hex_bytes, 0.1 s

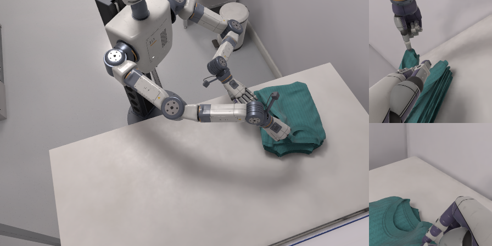R 386 1149 563, 34 86 37, 73 0 -69, 0, tips 15 37 126, 17 50 125, 6 45 63, -10 43 56, -22 41 51. L 216 1227 732, 24 94 -25, -65 35 67, 28, tips 55 -104 74, 27 -141 100, 4 -153 102, -18 -145 98, -40 -123 85. Base. Camera 1333, -3 89 46, 100 4 0

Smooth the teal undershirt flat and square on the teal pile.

80C8077F2800800800FFB8008008008008008008008008008008008008008008008927D48927F27EA7DEB41800800800800800800800800800800800800800800800800800800
